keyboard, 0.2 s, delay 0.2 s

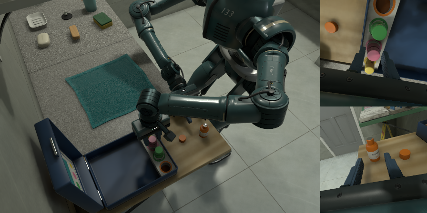R 129 795 526, 44 24 -87, -89 -1 -45, 46. L -30 765 416, 1 100 0, -88 1 -48, 35. Base. Camera 837, 0 81 59, 100 0 0

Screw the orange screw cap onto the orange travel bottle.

L> d2 r13 w1 q2
